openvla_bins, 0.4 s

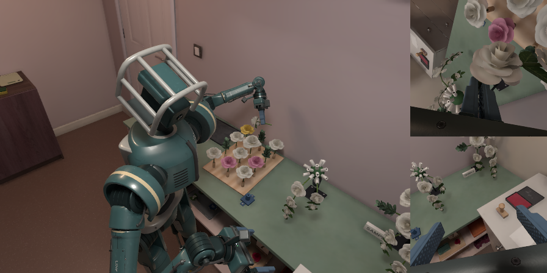R 154 325 783, 80 24 55, 33 58 -74, 110. L 304 -74 1437, 11 99 -5, 45 -1 89, 4. Base. Camera 1147, 2 -79 -61

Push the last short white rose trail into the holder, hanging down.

128 128 128 128 128 128 255 180 166 88 65 120 136 0 128 128 128
